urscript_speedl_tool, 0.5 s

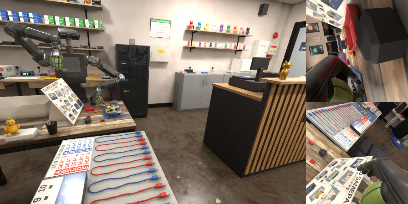R -710 137 1131, 0 100 0, 41 0 -91, 96, tips 15 -12 123, 21 106 124, 4 106 125, -13 107 122, -28 104 102. L -441 477 1256, 75 59 -29, 35 0 94, 1, tips 15 -36 124, 16 -59 126, 6 -45 63, -10 -43 56, -22 -42 51. Base. Camera 1244, 1 32 95, 100 -4 0

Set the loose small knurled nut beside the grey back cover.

speedl(in_tool([0.000, 0.000, 0.000, 0.00, 0.00, 0.00]), a=5) # right
rq_move(0) # right
set_thumb([0.000, 0.000, 0.000]) # right
set_index([0.000, 0.000, 0.000]) # right
set_middle([0.000, 0.000, 0.000]) # right
set_ring([0.000, 0.000, 0.000]) # right
set_little([0.000, 0.000, 0.000]) # right
speedl(in_tool([0.010, 0.000, 0.006, 0.00, -0.02, 0.01]), a=5) # left
rq_move(255) # left
set_thumb([0.000, 0.000, 0.000]) # left
set_index([0.000, 0.000, 0.000]) # left
set_middle([0.000, 0.000, 0.000]) # left
set_ring([0.000, 0.000, 0.000]) # left
set_little([0.000, 0.000, 0.000]) # left
set_base([0.000, 0.000, 0.000])
